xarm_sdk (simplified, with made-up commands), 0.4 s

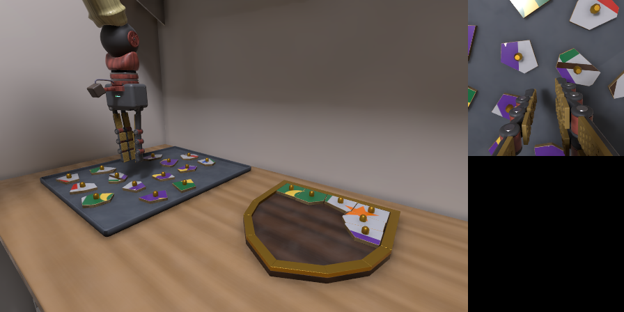R 590 26 80, -1 -1 -100, 1 100 -1, 24. Base. Camera 127 -460 265, 88 37 -29, 39 -92 1
arm.set_servo_cartesian([589.9, 26.1, 79.6, -179.2, -0.4, 179.6])
arm.set_gripper_position(152)
base.move(0.0, 0.0, 0.0)

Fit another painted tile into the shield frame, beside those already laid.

arm.set_servo_cartesian([597.3, 137.7, 70.4, -179.9, -0.2, 186.7])
base.move(0.0, 0.1, 0.0)
